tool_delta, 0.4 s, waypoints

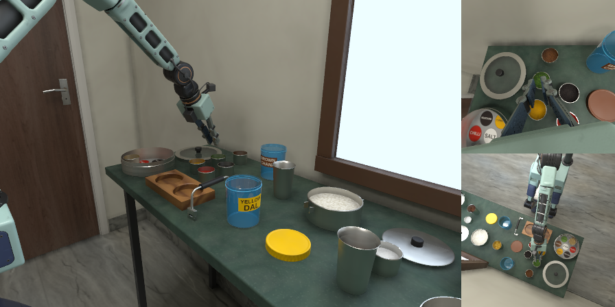R -65 260 978, 30 83 48, 85 -1 -52, 16. Camera 375, 0 31 95, 100 0 0

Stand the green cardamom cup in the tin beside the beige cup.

R501533539500502500500
